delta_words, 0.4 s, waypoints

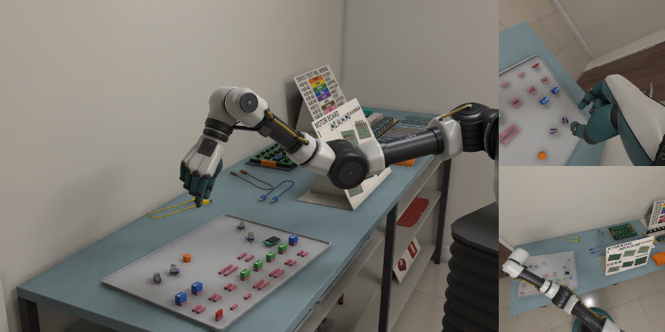R -105 498 1272, -17 97 19, -37 12 -92, 13, tips 14 27 124, 15 67 126, 6 43 74, -10 40 66, -21 39 60. Base. Camera 722, 0 31 95, 100 0 0

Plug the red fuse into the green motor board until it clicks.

R right 29 down 109 near 111 tipaway 3 cw 8 tipleft 10 close 1t500500500i500499499m500500500r500500499l500500500 B500500500
